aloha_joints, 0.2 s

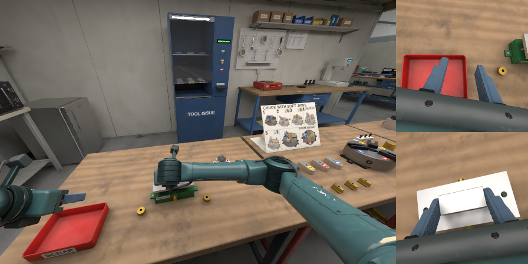R joints 71 16 -83 102 -147 91 82, 520 -1 93, 64 -1 -77, 0 -100 1, 68. L joints 76 84 -76 136 -120 60 47, 437 285 166, 65 -14 -75, -21 -98 1, 44. Torso joints 350. Base. Camera 119 -19 507, 87 -19 -46, -21 -98 0
[1.321, 1.474, -1.323, 2.369, -2.086, 1.040, 0.814, 0.40, 1.244, 0.281, -1.447, 1.787, -2.564, 1.586, 1.434, 0.62, 0.350, 0.000, 0.000, 0.000]

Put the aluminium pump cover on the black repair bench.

[1.320, 1.475, -1.323, 2.370, -2.087, 1.039, 0.814, 0.40, 1.273, 0.277, -1.421, 1.769, -2.535, 1.593, 1.407, 0.53, 0.350, 0.000, 0.000, 0.000]
